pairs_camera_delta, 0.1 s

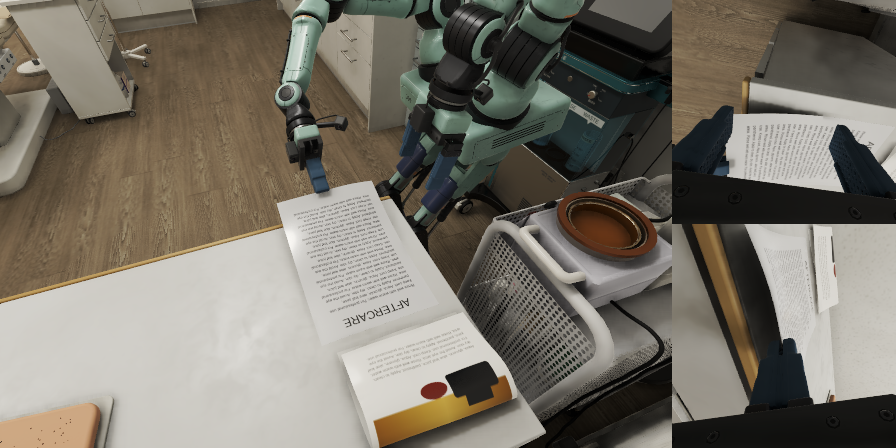R -31 -75 711, 31 91 -29, 10 -34 -94, 2. L 157 -108 636, -17 71 69, 33 70 -64, 94. Camera 1308, -3 -67 -74

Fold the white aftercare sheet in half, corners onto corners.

R: position x=+0 y=-39 z=-51 rotation rx=+4.0 ry=-1.1 rz=+0.8 grip=-2 | L: position x=+0 y=+0 z=+0
